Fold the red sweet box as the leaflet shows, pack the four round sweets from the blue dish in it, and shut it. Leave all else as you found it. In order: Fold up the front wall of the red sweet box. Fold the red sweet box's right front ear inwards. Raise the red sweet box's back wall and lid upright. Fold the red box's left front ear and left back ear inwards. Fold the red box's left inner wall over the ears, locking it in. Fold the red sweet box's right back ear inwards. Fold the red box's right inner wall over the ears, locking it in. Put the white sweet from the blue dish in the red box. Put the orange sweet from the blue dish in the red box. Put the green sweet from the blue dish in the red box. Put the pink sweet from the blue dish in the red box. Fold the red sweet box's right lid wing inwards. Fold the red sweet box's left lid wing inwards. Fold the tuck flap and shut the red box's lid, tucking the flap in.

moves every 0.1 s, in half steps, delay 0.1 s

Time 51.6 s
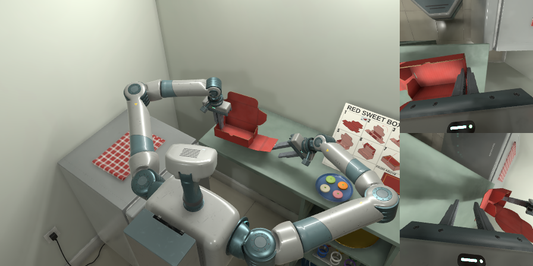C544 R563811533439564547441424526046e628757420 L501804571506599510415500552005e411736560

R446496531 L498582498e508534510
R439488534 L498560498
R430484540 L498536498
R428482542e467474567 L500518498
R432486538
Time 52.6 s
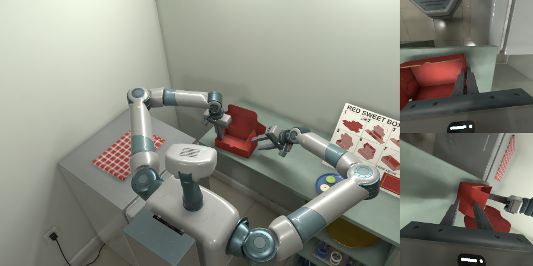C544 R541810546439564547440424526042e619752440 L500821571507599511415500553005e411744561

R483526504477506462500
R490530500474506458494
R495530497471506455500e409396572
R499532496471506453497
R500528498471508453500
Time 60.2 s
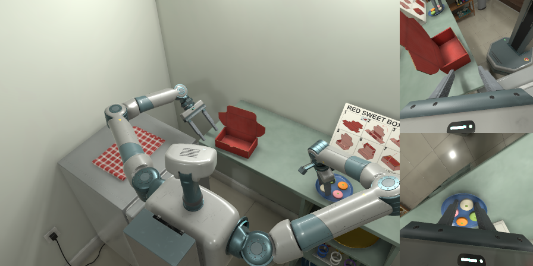C544 R610823485523597504481500598051e625728408 L488817572553570453423516438074e383760554

R498498498500500500496
hold
R500498498500500500497
hold
R500500498500500500497
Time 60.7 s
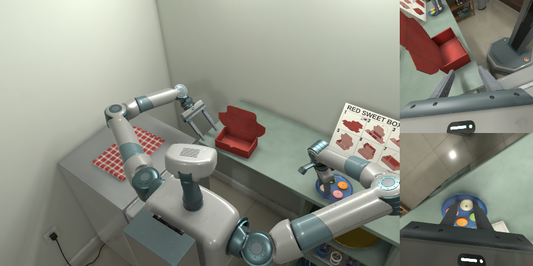C544 R610823485523597504481500598044e625728408 L488817572553570453423516438074e383760554

hold
R500500498500500500497
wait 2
R500496498 L500500498498498500512
R500484498 L500504502490488498500
R496468499 L499512504480476496513
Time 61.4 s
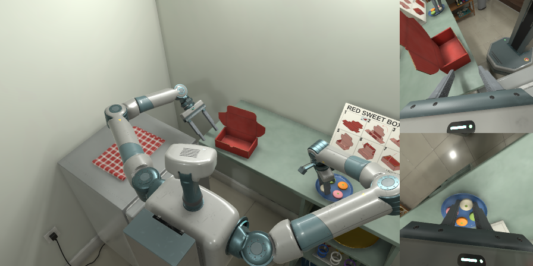C544 R610823485523597504481501598041e625728408 L488817572553570452423516438086e383760554

R481442512502496500500e487468505 L496518507471466494500
R461426528502490498500e476456525 L498520508467464491513
R437426554500482498500e469452550 L508514508471466492500
R417442570500474500500e461460577 L519510506477470493514
R404464584500468500500e457472595 L530504504480476496500
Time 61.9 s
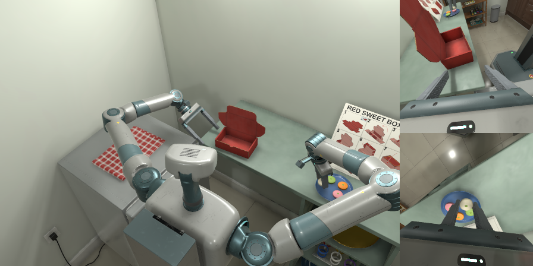C544 R605813488523597506477500597041e622722410 L488820574565560453437507423112e379764552

R396478590500462500500e453480602 L539502500482478496500
R392488591500458500500e453490604 L552502487
R390490593500458500500e451496604 L564504471
R388492592502456502500e447500601 L570502460
R390494591502458502500 L564500459
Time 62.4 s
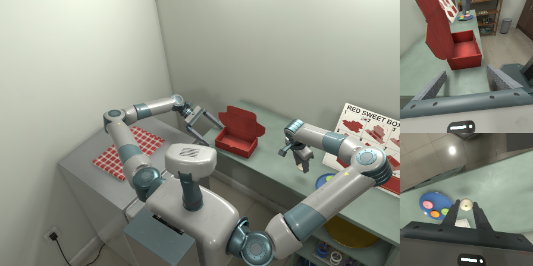C544 R586808506522597510454501589041e613717429 L496821573572553456448500415126e380766553

R390492593502456500500 L548500467
R390492593502458500500 L527498479500498500497
R390492593502458500500e433510594 L513498488e511496505
R390492593502458500500 L506498493500500500497e509498504
R390490591502460500500 Le507494504
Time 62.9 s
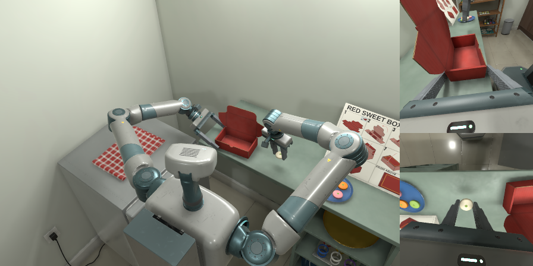C544 R564807525518597516431501572041e602718448 L505822568572553456449500414123e384766555

R390488591502464500500 L503500497500500500497
R392490591502474500500
R392492591502482500500 L501498496500500500497
R392496591502488500500
R391498589 L499498496500500500497
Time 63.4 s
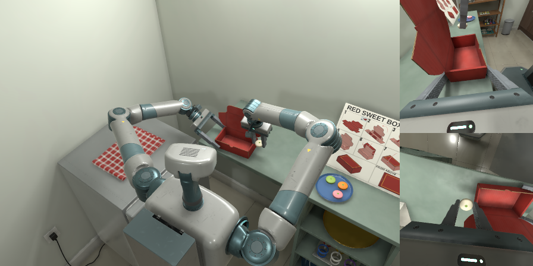C544 R543805543514597519417501555041e586721465 L505822568573553456449500414114e384765555

R393502589502494500500 L500498498
R393510589e379538576 L500498498500500500497
R395518590e371546574
R400528585e373552567 L501498496500500500497
R426560560502500500500
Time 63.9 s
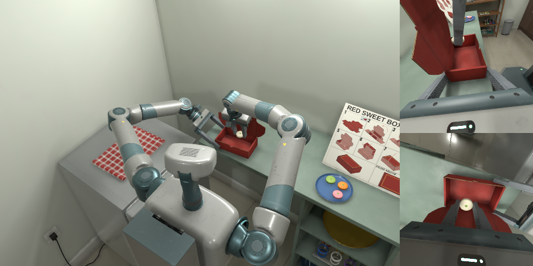C544 R522807562513597520414501552041e564727481 L505822568573553456448500414108e384765555

R458588534 L501498496500500500497
R485590511
R500570502
R500540498
R499520496
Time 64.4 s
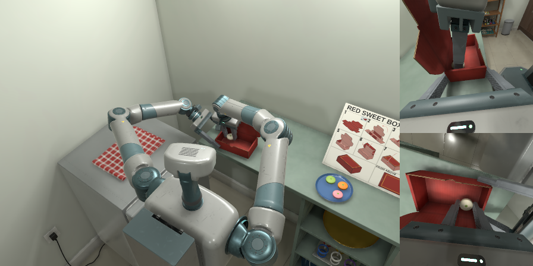C544 R513821570513597520415500552041e553738488 L505822568573553456448500414103e385765555

hold
hold
hold
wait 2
R505500495500500500509
R508496493500502500500
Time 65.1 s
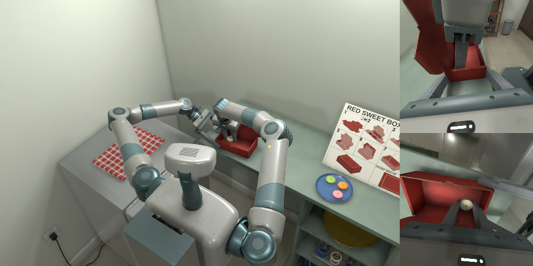C544 R513824570512597520414500552041e553739488 L505822567573553456448500414103e385765555

R508484493
R505464495
R503428497
R508402493
R537406471
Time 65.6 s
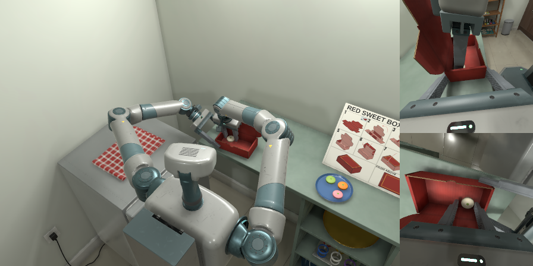C544 R514819569513597520415500552050e554737487 L505822567573553456448500414103e385765555

R573428446
R604456424e607450441
R619472415500502500500
R622484410500504500500
R620492409498506500500
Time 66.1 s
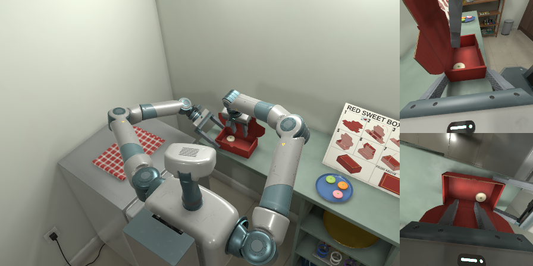C544 R527806560513597521415500553050e568726478 L505822567573553456448500414103e385765555

R622498408498510500500
R624502408498514502500e601486420
R624504408498522502500
R624506408500528500500
R624506408498534500500
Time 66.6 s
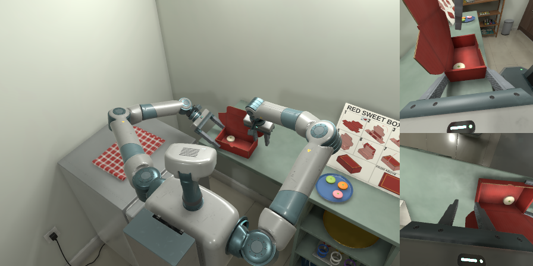C544 R551806543514597520419500559050e590721462 L505822567573553456448500414103e384765555

R624506408498538500500
R626506409498540500500e570498415
R624504408500540500500e566498412
R626504409500540500500e563500409
R624504408500540500500e559504408
